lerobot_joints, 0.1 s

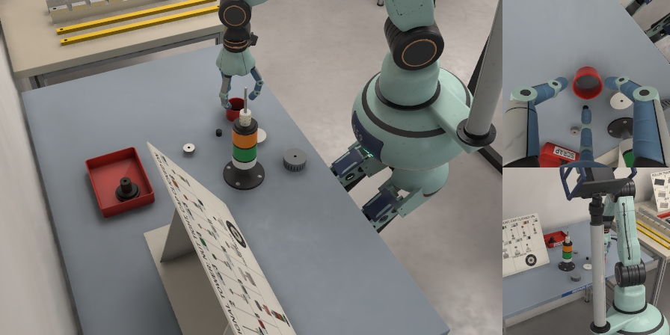R joints 22 12 119 7 39 -125, 360 -147 848, 0 0 -100, -14 99 0, 65, tips 0 -40 147, 35 20 147, -35 21 146. Torso joints 166. Base. Camera 769 804 1712, -29 -61 -74, -91 41 2
{"j1.pos": 21.6, "j2.pos": 12.0, "j3.pos": 118.6, "j4.pos": 6.7, "j5.pos": 39.4, "j6.pos": -124.7, "grip.pos": 46, "thumb_x.pos": 0.0, "thumb_y.pos": -40.2, "thumb_z.pos": 146.7, "index_x.pos": 35.1, "index_y.pos": 19.9, "index_z.pos": 146.8, "middle_x.pos": -35.1, "middle_y.pos": 20.6, "middle_z.pos": 146.4, "t1.pos": 166.4, "forward.pos": 0.0, "left.pos": 0.0, "turn_left.pos": 0.0}

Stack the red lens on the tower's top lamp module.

{"j1.pos": 21.4, "j2.pos": 12.3, "j3.pos": 118.8, "j4.pos": 6.7, "j5.pos": 38.9, "j6.pos": -124.5, "grip.pos": 46, "thumb_x.pos": 0.0, "thumb_y.pos": -40.1, "thumb_z.pos": 146.6, "index_x.pos": 35.2, "index_y.pos": 20.8, "index_z.pos": 146.6, "middle_x.pos": -35.3, "middle_y.pos": 20.6, "middle_z.pos": 146.3, "t1.pos": 166.4, "forward.pos": -0.1, "left.pos": 0.2, "turn_left.pos": 0.0}
